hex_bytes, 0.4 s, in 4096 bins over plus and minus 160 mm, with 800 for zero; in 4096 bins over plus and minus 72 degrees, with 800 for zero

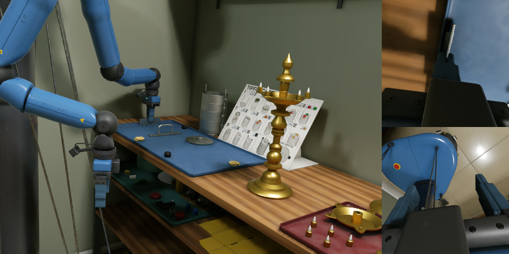R -226 493 1050, 0 100 0, 11 0 -99, 94. L -172 435 1875, 0 100 0, 60 0 -80, 2. Base. Camera 1308, 2 24 97, 100 -8 0

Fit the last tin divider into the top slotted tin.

8008008008008008000008007FF71C800800800FFF800800800
